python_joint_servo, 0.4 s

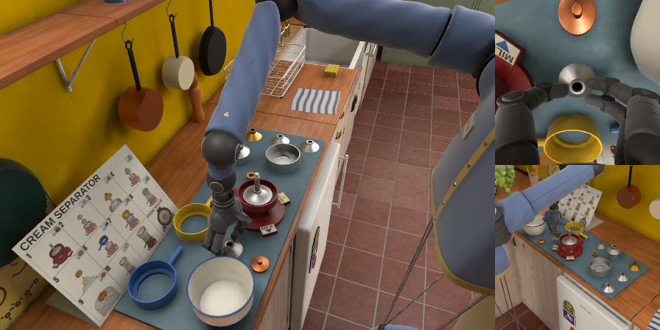R joints 102 7 -125 101 -55 5 112, 686 79 953, 0 0 -100, 34 94 0, 27, tips 0 -26 158, 15 24 160, -15 24 160. Torso joints 850. Base. Camera 382 686 1819, 27 -72 -64, -95 -31 -5
arm.servo_j([1.785, 0.119, -2.186, 1.771, -0.955, 0.091, 1.960])
arm.gripper.move(0.027)
arm.move_thumb(0.000, -0.026, 0.158)
arm.move_index(0.015, 0.024, 0.160)
arm.move_middle(-0.015, 0.024, 0.160)
torso.move(0.850)
base.move(0.000, 0.000, 0.000)

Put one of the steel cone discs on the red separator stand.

arm.servo_j([1.782, 0.118, -2.187, 1.771, -0.954, 0.085, 1.960])
arm.gripper.move(0.016)
arm.move_thumb(0.000, -0.020, 0.158)
arm.move_index(0.015, 0.017, 0.160)
arm.move_middle(-0.015, 0.017, 0.160)
